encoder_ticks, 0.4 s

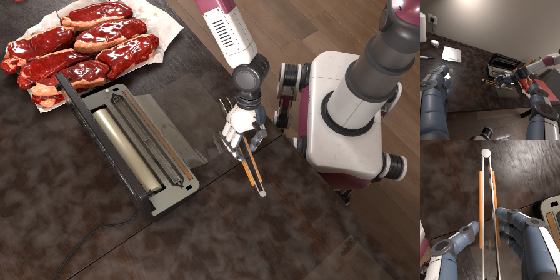R joints 108 77 24 122 36 32 -48, 386 -384 98, 37 10 -92, 51 -86 11, 29, tips 0 -26 146, 23 18 146, 0 21 147, -23 21 147. L joints 107 66 68 143 43 11 -19, 407 43 452, 37 -88 -29, -80 -46 37, 126, tips 0 76 145, 23 -74 147, 0 -74 147, -23 -74 147. Torso joints 302. Camera 878 -475 1088, -45 0 -89, -15 99 7
3274,2928,2321,3438,2455,2414,1505,29,0,-26,146,23,18,146,0,21,147,-23,21,147,3262,2800,2822,3673,2534,2175,1831,126,0,76,145,23,-74,147,0,-74,147,-23,-74,147,302

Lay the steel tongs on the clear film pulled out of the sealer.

3296,3242,2377,3418,2722,2447,893,14,0,-22,145,23,18,147,0,18,146,-23,19,147,3266,2800,2820,3673,2536,2175,1830,126,0,76,145,23,-74,147,0,-74,147,-23,-74,147,302
